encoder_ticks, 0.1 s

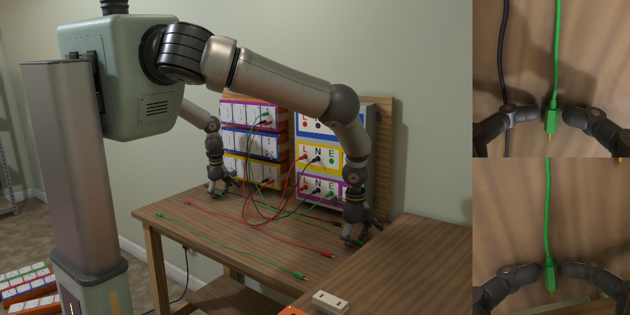R joints 64 40 -101 60 -52 -6 117, 574 -362 4, 8 0 -100, 99 -12 8, 21, tips 0 -20 129, 23 101 131, 0 19 131, -23 103 129. L joints 69 29 -113 61 -50 -5 131, 586 276 4, 8 2 -100, -99 -11 -8, 21, tips 0 20 129, 23 -103 129, 0 -18 131, -23 -99 132. Torso joints 892. Base. Camera -456 -908 626, 67 69 -28, 70 -71 -6
2772,2501,901,2734,1461,1977,3384,21,0,-20,129,23,101,131,0,19,131,-23,103,129,2839,2383,767,2746,1480,1996,3542,21,0,20,129,23,-103,129,0,-18,131,-23,-99,132,892,0,0,2048

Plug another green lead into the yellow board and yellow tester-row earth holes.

2771,2499,900,2730,1463,1978,3382,21,0,-20,129,23,104,128,0,19,131,-23,103,129,2837,2382,767,2743,1482,1996,3541,20,0,19,129,23,-102,130,0,-19,131,-23,-103,129,892,0,0,2048
